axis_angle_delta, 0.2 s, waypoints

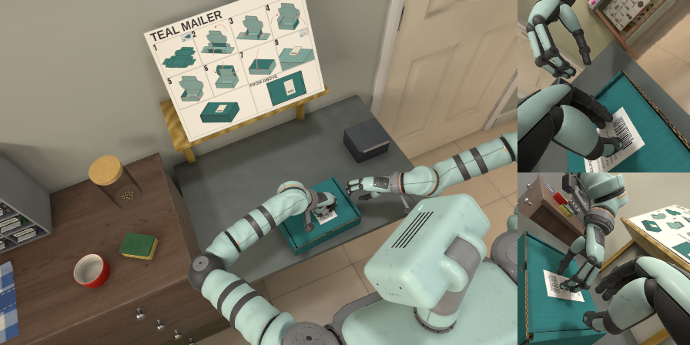R 457 -87 894, 28 38 -88, 51 72 47, 26, tips 13 20 104, 18 59 105, 3 59 105. L 467 6 844, 1 -3 -100, -16 99 -3, 22, tips 12 -22 104, 18 -56 105, 3 -57 105. Base. Camera 21 262 1876, 54 -10 -84, -35 -93 -12

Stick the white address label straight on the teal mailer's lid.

right position: 0.0 0.0 -0.1; gripper: 2.7; thumb: 0.0 0.0 0.0; index: -0.1 0.0 0.0
left position: -0.5 -0.1 -0.8; rotation: -0.33 0.93 -0.13 0.1; gripper: 2.3; thumb: 0.0 0.0 0.0; index: 0.0 0.0 0.0; middle: 0.0 0.0 0.0
base: 0.0 0.0 0.0
